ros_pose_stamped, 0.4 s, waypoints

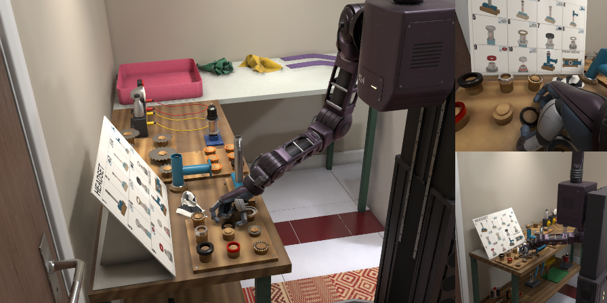R 454 -65 818, 27 48 -84, 86 -51 -2, 31, tips 13 9 91, 13 69 91, 5 37 62, -8 34 56, -18 33 50. Base. Camera 611 913 1557, -15 -88 -46, -98 19 -4
pose: {position: {x: 0.4538, y: -0.0646, z: 0.8184}, orientation: {x: -0.834, y: -0.473, z: -0.244, w: 0.148}}
gripper: {position: 0.0310}
thumb: {thumb_x: 0.0131, thumb_y: 0.0094, thumb_z: 0.0908}
index: {index_x: 0.0132, index_y: 0.0691, index_z: 0.0914}
middle: {middle_x: 0.0050, middle_y: 0.0369, middle_z: 0.0625}
ring: {ring_x: -0.0082, ring_y: 0.0341, ring_z: 0.0559}
little: {little_x: -0.0179, little_y: 0.0329, little_z: 0.0504}
base: {forward: 0.0000, left: 0.0000, turn_left: 0.000}

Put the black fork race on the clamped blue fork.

pose: {position: {x: 0.4536, y: -0.0651, z: 0.8087}, orientation: {x: -0.834, y: -0.472, z: -0.244, w: 0.148}}
gripper: {position: 0.0309}
thumb: {thumb_x: 0.0131, thumb_y: 0.0090, thumb_z: 0.0905}
index: {index_x: 0.0131, index_y: 0.0692, index_z: 0.0914}
middle: {middle_x: 0.0050, middle_y: 0.0369, middle_z: 0.0631}
ring: {ring_x: -0.0082, ring_y: 0.0341, ring_z: 0.0560}
little: {little_x: -0.0177, little_y: 0.0329, little_z: 0.0505}
